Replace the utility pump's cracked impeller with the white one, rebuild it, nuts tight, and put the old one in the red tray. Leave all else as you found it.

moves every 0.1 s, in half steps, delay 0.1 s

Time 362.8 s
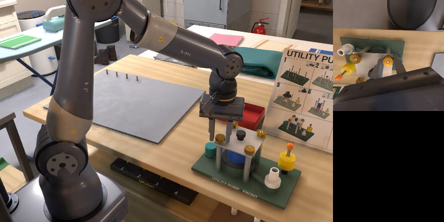C532 R532630422501600500401501513032e465525401

R499498499500382500500
R499500499500380500500
R500500500500380500500
R500500500500382500500
R500498500500382500500
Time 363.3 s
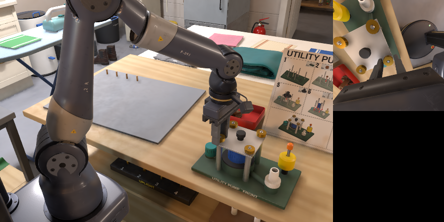C532 R532630422501600500445501416032e465525401

R499498499499382501500
R499498499499380501500
R500500500500382500500
R500500500500380500500
R499500499500382500500
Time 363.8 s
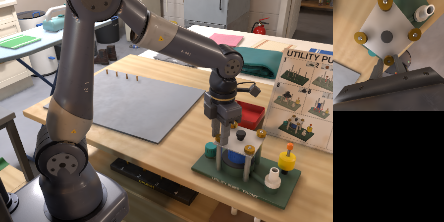C532 R532630422501600500551499414032e465525401

R500500500500382500500
R500498500500382500500
R500498500500380500500
R499498499500380500500
R499500499500380500500
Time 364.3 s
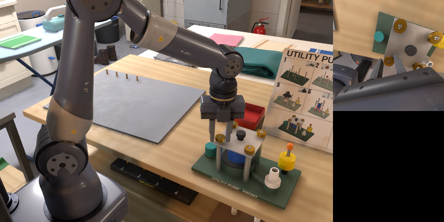C532 R532630422501600500600499508032e465525401

R500500500500380500500
R500500500500382500500
R500498500500384500500
R499498499500400500500
R499500499500424500468
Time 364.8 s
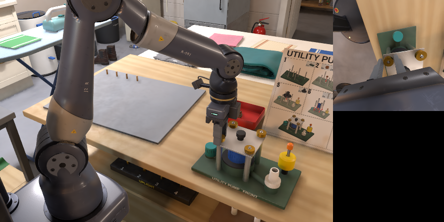C532 R532630422501600500537500593032e465525401

R499500499500460500500
R500500500500486500500
hold
hold
hold
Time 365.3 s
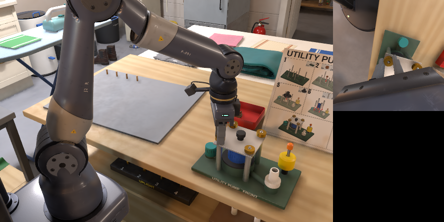C532 R532630422500600500501500600024e465525401

R500500500501550499500
R500500500501600499500
R500500500500618500500
R500500500500618500500
R500500500500618500500
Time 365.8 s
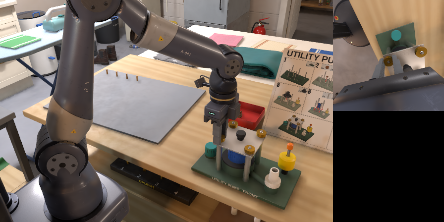C532 R532630422501600500566500575024e465525401

R500500500500618500500
R499500499500620500500
R499500499500618500500
R499500499500622500500
R497500497500620500500
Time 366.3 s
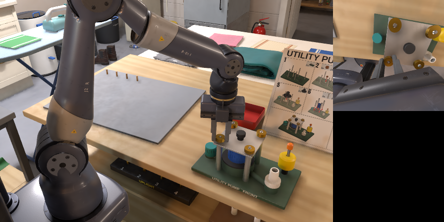C532 R533630422501600500597499474024e465525401

R496500499500620500500
R496500499500618500500
R496500499500620500500
R496500499500620500500
R494500500500622500500
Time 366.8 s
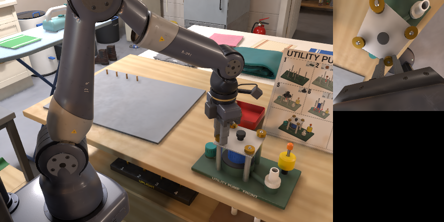C532 R533630422501600500518500402024e465525401

R494500500500618500500
R496500502500620500500
R496500502500620500500
R494500503500620500500
R494500503500620500500
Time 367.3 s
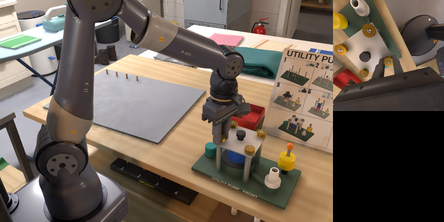C532 R533630422501600500419501441024e465525401

R496500504500618500500
R497500503500618500500
R497500503500620500500
R497500503500614500500
R499500504500598500500
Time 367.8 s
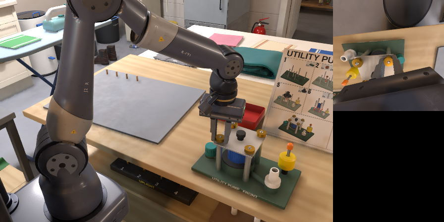C532 R532630422501600500411501546024e465525401

R499500504500574500510
R499500504501542499508
R499500501500516500500
hold
R500498500500490500500
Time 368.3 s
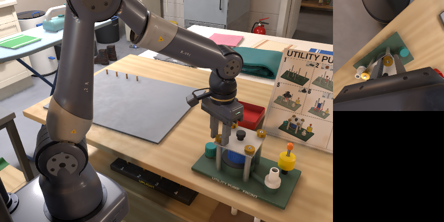C532 R532630422501600500442500581032e465525401

R500498500500448500500
R500500500500406500500
R499500499500386500500
R499500499500382500500
R500498500500378500500
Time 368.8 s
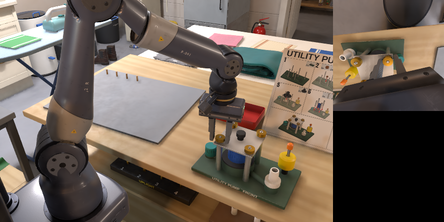C532 R532630422501600500403501524032e465525401

R500500500500382500500
R500500500500380500500
R499500499500382500500
R499498499500382500500
R499498499500380500500
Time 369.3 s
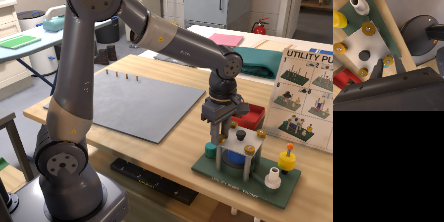C532 R532630422501600500436501423032e465525401

R500500500499382501500
R500500500499382501500
R500500500500380500500
R499498499500380500500
R499498499500378500500
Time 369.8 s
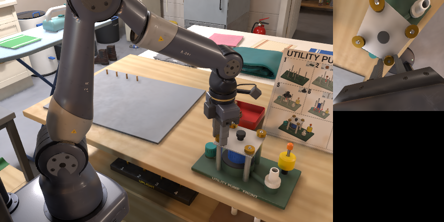C532 R532630422501600500541499409032e465525401

R500500500500382500500
R500500500500382500500
R500500500500380500500
R499500499500380500500
R499500499500382500500
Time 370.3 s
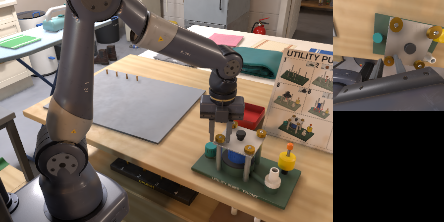C532 R532630422501600500600499497032e465525401

R500498500500380500500
R500498500500380500500
R500500500500382500500
R499500499499384499500
R499500499499402499500
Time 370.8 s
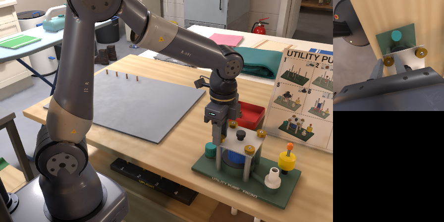C532 R532630422501600500546500589032e465525401

R500498500500426500468
R500498500500458500500
hold
hold
hold
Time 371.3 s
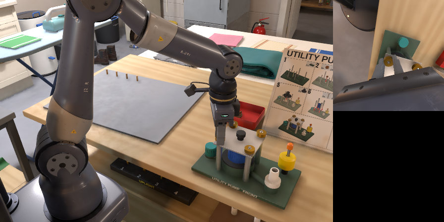C532 R532630422501600499501501600024e465525401

hold
R501500501500550500500
R501500501501600499500
R501500501501618499500
R500500500500622500500
R500500500500622500500
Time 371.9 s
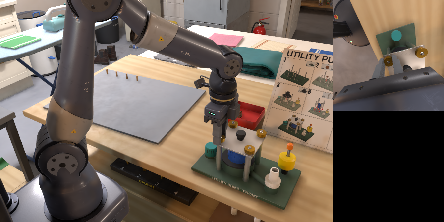C532 R532630422501600500565500576024e465525401

R500500500501620499500
R499500499500620500500
R499500499500620500500
R497500497500622500500
R497500497500622500500
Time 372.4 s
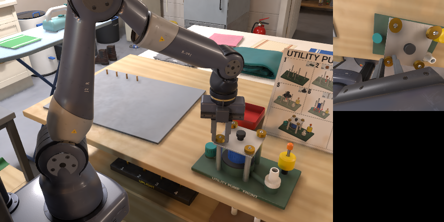C532 R533630422501600500597499474024e465526401

R496500499500620500500
R496500499500620500500
R496500499500620500500
R494500500500618500500
R494500500500618500500
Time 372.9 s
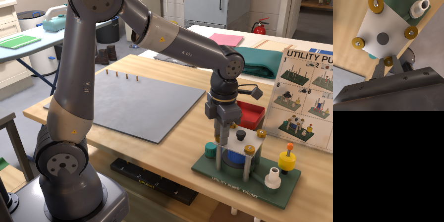C532 R533630422501600500518500402024e465526401

R494500500500618500500
R494500500500620500500
R494500503500618500500
R494500503500618500500
R494500503500618500500
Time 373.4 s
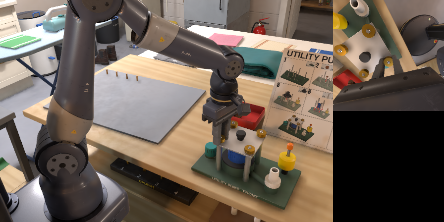C532 R533631422501600500419501441024e465526401

R496500504500618500500
R496500504500620500500
R497500506500618500500
R499500504500616500500
R499500504501600499500
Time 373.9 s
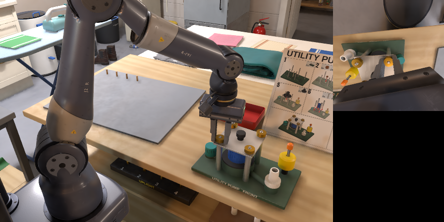C532 R532631422501600500411501546024e465526401

R499500504501574499510
R499500504500540500508
R500500503500514500500
hold
R500498500501492499500
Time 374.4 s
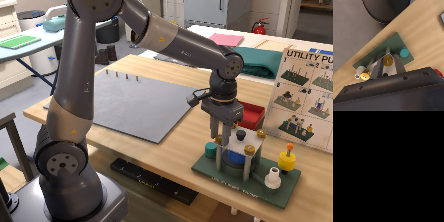C532 R532631422500600500441500581032e465526401

R499498499500450500500
R499500499500406500500
R500500500500386500500
R500500500500382500500
R500500500500380500500
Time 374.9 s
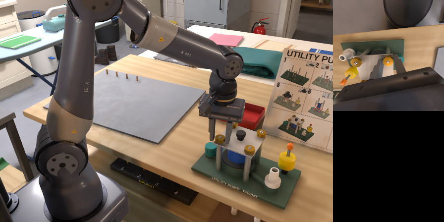C532 R532631422501600500403501525032e465526401

R499500499500380500500
R499498499500382500500
R500498500500380500500
R500500500500380500500
R499500499500382500500
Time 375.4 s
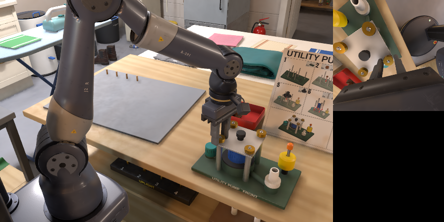C532 R532631422501600500436501423032e465525401

R499498499500382500500
R500498500500382500500
R500500500499380501500
R499500499499380501500
R500500500500382500500
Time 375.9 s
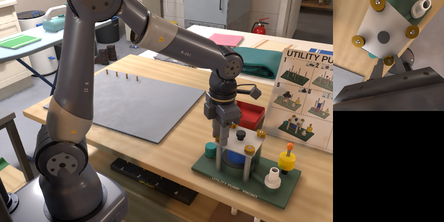C532 R532631422501600500541499409032e465525401

R500500500500382500500
R500500500500380500500
R499498499500382500500
R499498499500380500500
R499500499500380500500
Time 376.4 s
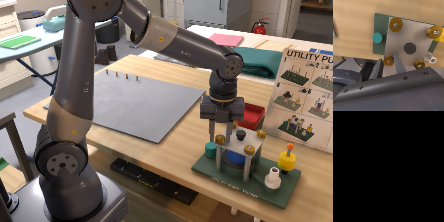C532 R532631422501600500600499497032e465526401

R500500500500380500500
R500500500500382500500
R500498500500382500500
R500498500500386500500
R500500500500402500500
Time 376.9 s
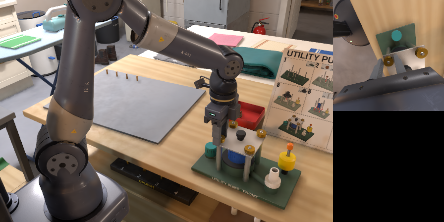C532 R532631422501600500546500589032e465526401

R499500499500424500468
R499500499500460500500
hold
R500500500500498500500
hold
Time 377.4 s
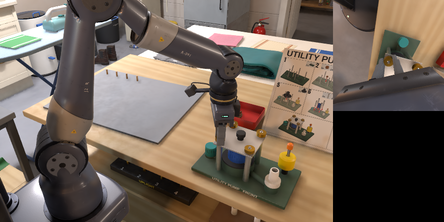C532 R532631422501600500502500600024e465526401

hold
R500500500501550499500
R499500501501600499500
R500500500500618500500
R500500500500620500500
